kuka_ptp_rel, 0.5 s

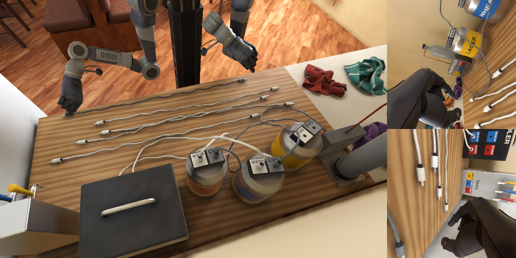R joints 60 13 22 107 37 -80 -113, 275 -619 98, 17 -76 -63, 96 28 -8, 13, tips 15 27 125, 15 66 126, 6 44 74, -10 40 66, -21 39 59. L joints -52 5 -7 129 -75 -113 14, 336 159 174, 17 60 -78, -94 -14 -32, 12, tips 15 -28 124, 15 -66 125, 7 -44 74, -10 -40 66, -21 -39 59. Torso joints 565. Base. Camera 885 -253 736, -50 15 -85, 28 96 0

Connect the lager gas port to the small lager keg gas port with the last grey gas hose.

R: PTP_REL {A1 1.69, A2 0.27, A3 2.44, A4 -1.64, A5 -1.20, A6 3.25, A7 3.43}
R: GRIP(12.4)
L: PTP_REL {A1 8.18, A2 -14.00, A3 -14.26, A4 2.84, A5 -0.16, A6 -1.27, A7 2.82}
L: GRIP(12.2)
